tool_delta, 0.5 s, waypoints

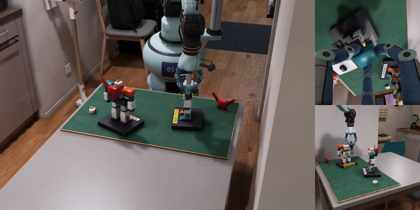R 116 662 1262, -2 100 0, -91 -2 -41, 31, tips 0 -23 146, 20 11 146, -21 12 146. Base. Camera 1603, 0 50 86, 100 0 0

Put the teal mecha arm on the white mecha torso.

R500500500500500500510t500494500i505503500m495503500 B500500500
